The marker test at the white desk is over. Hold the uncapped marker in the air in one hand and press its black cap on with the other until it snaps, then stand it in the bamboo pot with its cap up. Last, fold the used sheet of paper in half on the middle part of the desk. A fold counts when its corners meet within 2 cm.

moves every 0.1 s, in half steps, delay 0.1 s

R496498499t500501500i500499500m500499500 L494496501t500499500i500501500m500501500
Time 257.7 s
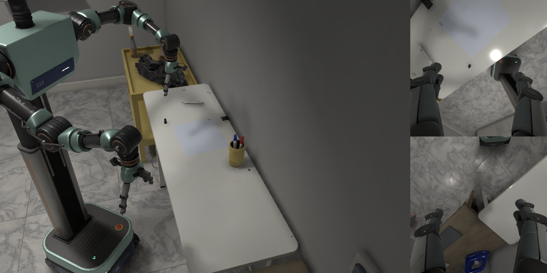C539 R443723446500600500544500590126t500425646i512574647m488574647e373685480 L461729634500600500456500410126t500575645i512426647m488426647e403653686

Rt500509500i500491500m500491500 L505496517500498500500t500491500i500509500m500509500e506476499
Rt500512500i500488500m500488500 L526494542500492500500t500488500i500512500m500512500e510460498
Rt500511499i500489499m500489499 L544492567500488500500t500489500i500511500m500511500e508468499
Rt500508499i500490499m500490499 L555490582500486498500t500492500i500511500m500511500e498522500
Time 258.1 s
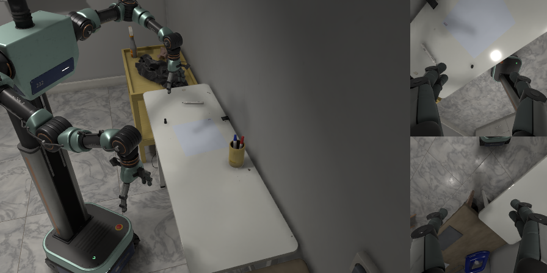C539 R443723446500600500544500590111t500435646i512563647m488563647e373685480 L465729639499600500459500409111t500565646i512436647m488436647e404649686

Rt500506500i500489500m500489500 L559488591500486498500t500493500i500511500m500511500e492572499
Rt500506500i500488500m500488500 L554490590500486500500t500494500i500511500m500511500
Rt500506500i500488500m500488500 L548488589502484500500t500494500i500511500m500511500
Rt500507500i500488500m500488500 L542482590502484500500t500494500i500511500m500511500
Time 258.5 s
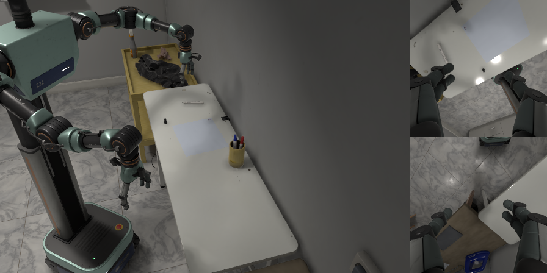C539 R443723446500600500544500590086t500445646i512548647m488548647e373685480 L480727661500600499471499404087t500556646i512451647m488451647e403662684

Rt500508500i500488500m500488500 L537476595502484500500t500493500i500511500m500511500
Rt500509500i500488500m500488500 L529472596502484498500t500492500i500511500m500511500
Rt500509500i500488500m500488500 L521468596502484498500t500491500i500512500m500512500
Rt500509500i500488500m500488500 L514464601502484500500t500491500i500511500m500511500
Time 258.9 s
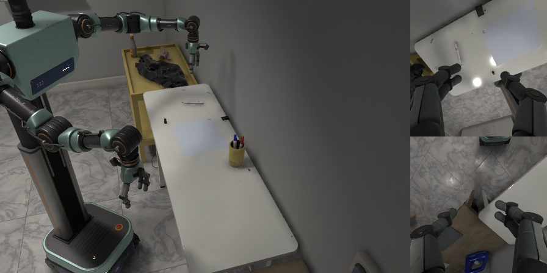C539 R443723446500600500544500590065t500453646i512536647m488536647e373685480 L487722679500600499481499402068t500548646i512462647m488462647e406665681

Rt500509500i500495500m500495500 L507464596502486500500t500491500i500505500m500505500
Rt500511500i500495500m500495500 L506462590502486500500t500490500i500504500m500504500
Rt500512500i500496500m500496500 L504464579504488499500t500488500
Rt500506500i500499500m500499500 L502470567504490499500t500496499i500506499m500506499
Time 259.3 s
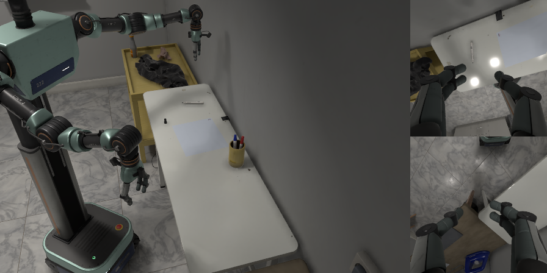C539 R443723446500600500544500590045t500465646i512527647m488527647e373685480 L490715699500600499492499400049t500536646i512470647m488470647e412664677

Rt500508498i500492498m500492498 L500478547502492500500t500498500i500501500m500501500
Rt500505500i500499500m500499500 L498488521t500497500
Rt500509498i500494499m500494499 Li500499500m500499500
Rt500500501i500502501m500502501
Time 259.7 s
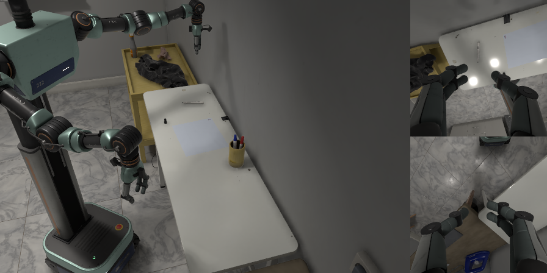C539 R443723446500600500544500590032t500474645i512523646m488523646e373685480 L491712708500600499496499400041t500531646i512472647m488472647e420661671

Rt500499501
hold
L495496497
R496498499i500501500m500501500 L493496495
